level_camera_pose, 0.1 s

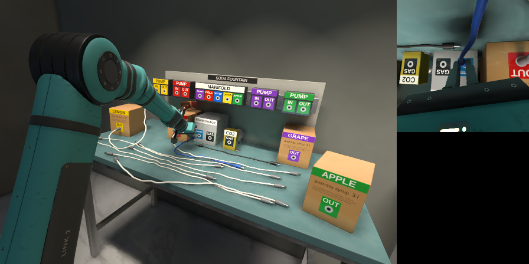R -5 360 1019, 48 61 63, -86 21 46, 13. Base. Camera 1198, 2 31 95, 100 -6 0
R499590505548561563414521546013 B500500500

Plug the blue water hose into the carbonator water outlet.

R499590505548561563414521546000
